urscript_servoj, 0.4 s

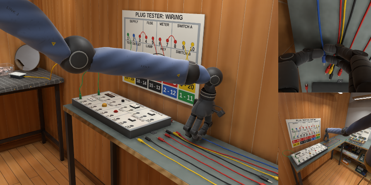R joints 48 2 11 35 20 -89 138, 990 -324 16, -9 13 -99, -97 -23 6, 1, tips 0 -14 159, 15 6 160, -15 13 160. Torso joints 930. Base. Camera 244 -1148 546, 47 83 -30, 87 -49 1
servoj([0.8379, 0.0316, 0.1878, 0.6155, 0.3549, -1.5483, 2.4106])
rq_move(254)
set_thumb([0.000, -0.014, 0.159])
set_index([0.015, 0.006, 0.160])
set_middle([-0.015, 0.013, 0.160])
set_torso([0.930])
set_base([0.000, 0.000, 0.0000])

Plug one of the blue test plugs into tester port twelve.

servoj([0.8271, 0.0337, 0.1573, 0.6918, 0.3850, -1.6212, 2.3967])
rq_move(255)
set_thumb([0.000, -0.012, 0.158])
set_index([0.015, 0.005, 0.160])
set_middle([-0.015, 0.011, 0.159])
set_base([0.000, 0.000, 0.0003])
